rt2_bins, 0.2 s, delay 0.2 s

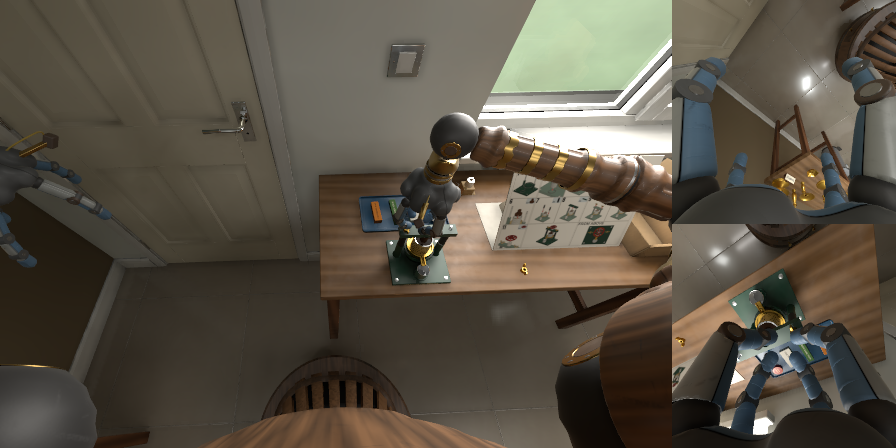R 511 -238 209, 0 0 -100, 95 30 0, 32, tips 0 -26 177, 26 0 177, 0 25 177, -25 0 177. L 500 610 314, 0 0 -100, 0 -100 0, 195, tips 0 110 179, 110 0 179, 0 -110 179, -110 0 179. Base. Camera 106 -1 853, 53 -3 -84, -5 -100 0

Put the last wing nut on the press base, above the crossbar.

0 121 90 128 129 127 133 207 128 128 128 128 128 128 128 128 128 128 128 128 128 128 128 128 128 128 0 128 128 128 128 128 128 128 128 128 128 128 128 128 128 128
